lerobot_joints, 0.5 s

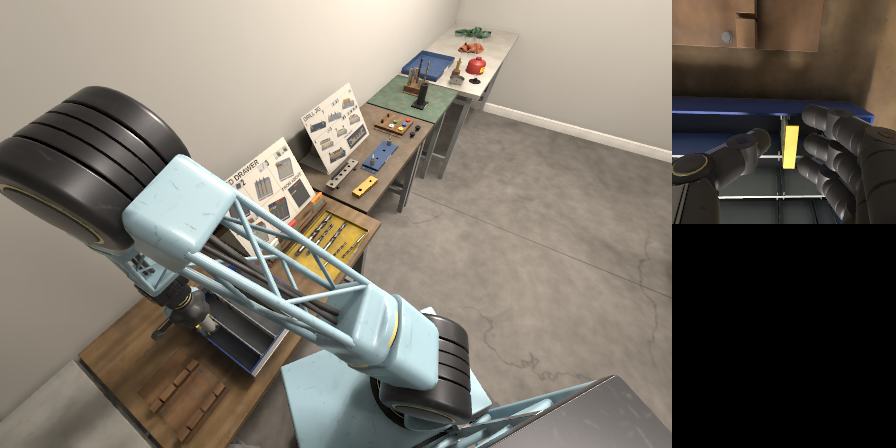R joints -55 44 -7 116 12 18 3, 450 446 78, 5 3 -100, 81 59 5, 34, tips 0 -26 176, 30 26 178, 0 31 175, -30 27 178. Torso joints 596. Camera 11 176 942, 59 -23 -78, -36 -93 0
{"j1.pos": -55.0, "j2.pos": 43.6, "j3.pos": -7.0, "j4.pos": 115.7, "j5.pos": 12.3, "j6.pos": 18.4, "j7.pos": 2.6, "grip.pos": 22, "thumb_x.pos": 0.0, "thumb_y.pos": -26.0, "thumb_z.pos": 175.6, "index_x.pos": 30.3, "index_y.pos": 26.4, "index_z.pos": 177.7, "middle_x.pos": 0.0, "middle_y.pos": 30.9, "middle_z.pos": 175.4, "ring_x.pos": -30.3, "ring_y.pos": 27.0, "ring_z.pos": 178.0, "t1.pos": 595.9}

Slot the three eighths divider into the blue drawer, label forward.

{"j1.pos": -55.1, "j2.pos": 42.9, "j3.pos": -7.3, "j4.pos": 115.5, "j5.pos": 12.1, "j6.pos": 19.5, "j7.pos": 2.7, "grip.pos": 21, "thumb_x.pos": 0.0, "thumb_y.pos": -26.6, "thumb_z.pos": 175.5, "index_x.pos": 30.3, "index_y.pos": 27.2, "index_z.pos": 178.1, "middle_x.pos": 0.0, "middle_y.pos": 29.8, "middle_z.pos": 175.2, "ring_x.pos": -30.3, "ring_y.pos": 27.8, "ring_z.pos": 178.3, "t1.pos": 595.8}
